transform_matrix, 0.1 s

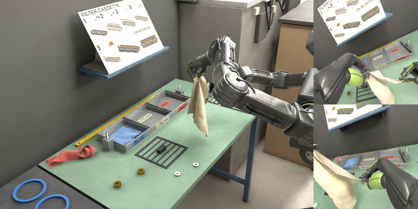R 528 -43 186, 20 80 -57, 98 -21 5, 0, tips 14 41 125, 26 46 124, 7 51 126, -10 43 56, -22 42 51. L 530 69 336, 15 -14 -98, -99 -7 -14, 0, tips 17 -45 122, 24 -58 125, 7 -55 124, -10 -42 56, -22 -42 51. Base. Camera -11 1257 915, 48 -74 -48, -85 -52 -5
right matrix: 0.074 0.977 0.198 0.528 0.567 -0.205 0.798 -0.043 0.820 0.053 -0.569 0.186; gripper: 0.000; thumb: 0.014 0.041 0.125; index: 0.026 0.046 0.124; middle: 0.007 0.051 0.126; ring: -0.010 0.043 0.056; little: -0.022 0.042 0.051
left matrix: 0.048 -0.988 0.148 0.530 -0.987 -0.069 -0.142 0.069 0.151 -0.139 -0.979 0.336; gripper: 0.000; thumb: 0.017 -0.045 0.122; index: 0.024 -0.058 0.125; middle: 0.007 -0.055 0.124; ring: -0.010 -0.042 0.056; little: -0.022 -0.042 0.051
base: 0.000 0.000 0.000

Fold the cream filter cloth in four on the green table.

right matrix: 0.068 0.983 0.170 0.522 0.636 -0.174 0.752 -0.059 0.769 0.057 -0.637 0.195; thumb: 0.018 0.072 0.110; index: 0.019 0.035 0.119; middle: 0.005 0.036 0.117; ring: -0.010 0.043 0.055; little: -0.021 0.042 0.051
left matrix: 0.016 -0.992 0.128 0.526 -0.982 -0.039 -0.184 0.068 0.188 -0.123 -0.975 0.331; thumb: 0.018 -0.065 0.112; index: 0.021 -0.046 0.120; middle: 0.006 -0.045 0.119
